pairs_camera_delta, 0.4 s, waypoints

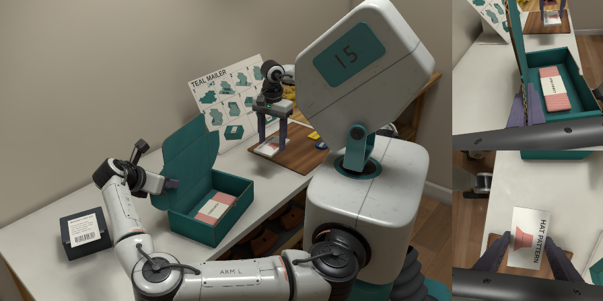R 158 -24 1340, 6 85 52, -78 -29 55, 69. L -151 94 1110, 43 15 89, 86 23 -45, 3. Base. Camera 1606, -5 -85 -52

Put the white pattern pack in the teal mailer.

R: position x=-69 y=+32 z=-52 rotation rx=-0.2 ry=-5.6 rz=-2.6 grip=-2 | L: position x=+0 y=+0 z=+0 grip=-2 | base forward=+0 left=+0 turn_left=+0.0
